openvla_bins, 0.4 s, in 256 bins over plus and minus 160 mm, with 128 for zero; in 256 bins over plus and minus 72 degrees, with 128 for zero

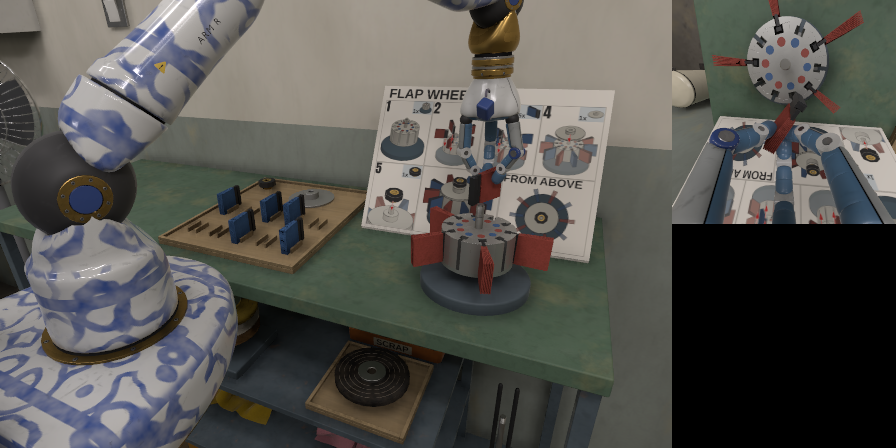R 244 -82 728, 8 93 37, -61 -25 75, 6, tips 0 -18 147, 6 4 146, -7 4 144. Base. Camera 411, -5 -90 -43

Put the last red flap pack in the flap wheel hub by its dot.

144 130 125 127 118 124 0 128 128 128 128 128 128 127 128 128 128 128 128
